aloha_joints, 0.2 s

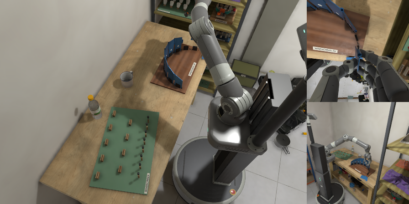R joints 44 54 -53 71 20 79 -22, 266 -675 220, 0 -13 -99, -9 -99 13, 0, tips 0 -11 175, 30 7 178, 0 8 177, -30 8 177. Torso joints 860. Base. Camera 361 697 1338, 9 -55 -83, -99 -15 0
[0.764, 0.947, -0.922, 1.234, 0.356, 1.374, -0.392, 0.00, 0.000, -0.011, 0.175, 0.030, 0.007, 0.178, 0.000, 0.008, 0.177, -0.030, 0.008, 0.177, 0.860, 0.000, 0.000, 0.000]

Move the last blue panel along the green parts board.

[0.676, 0.856, -0.962, 1.306, 0.303, 1.406, -0.424, 0.00, 0.000, 0.003, 0.169, 0.030, -0.002, 0.174, 0.000, 0.001, 0.174, -0.030, 0.000, 0.174, 0.859, 0.000, 0.000, 0.000]
